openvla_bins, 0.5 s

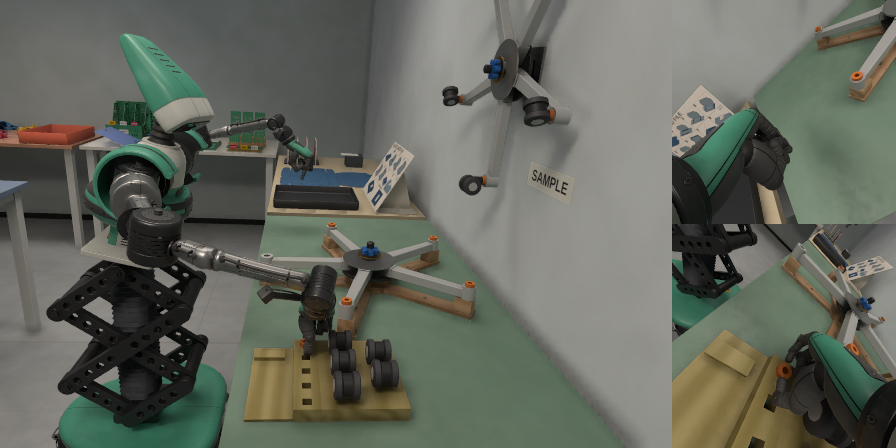R -63 267 1005, -6 95 31, -9 -31 95, 13, tips 18 29 106, 17 71 108, 6 44 69, -10 40 61, -20 39 55. L -129 -181 1766, -6 95 31, -100 -6 0, 0, tips 21 -44 80, 18 -48 125, 6 -44 74, -10 -40 66, -22 -39 60. Base. Camera 590, 6 -95 -31

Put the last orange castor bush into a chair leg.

127 104 125 128 128 128 0 128 129 127 127 127 128 128 128 124 128 129 126 127 129 126 128 128 128 128 128 128 0 128 128 128 128 128 128 128 128 128 128 128 128 128 128 128 128 128 128
